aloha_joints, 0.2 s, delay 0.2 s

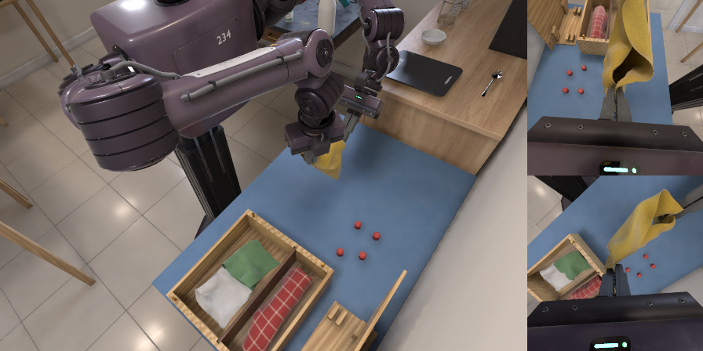R joints 116 7 -102 106 -69 29 37, 351 60 329, -13 6 -99, 44 90 0, 2. L joints 43 100 -62 132 -42 26 -136, 328 216 257, 7 -69 -72, -99 -10 0, 2. Torso joints 820. Base. Camera 651 -292 901, -48 34 -80, 69 72 -10
[0.742, 1.739, -1.090, 2.306, -0.729, 0.450, -2.375, 0.02, 2.024, 0.129, -1.779, 1.847, -1.212, 0.504, 0.651, 0.02, 0.820, 0.000, 0.000, 0.000]

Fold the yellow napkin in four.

[0.770, 1.756, -1.023, 2.335, -0.849, 0.417, -2.358, 0.00, 1.968, 0.158, -1.750, 1.896, -1.228, 0.413, 0.941, 0.00, 0.820, 0.000, 0.000, 0.000]
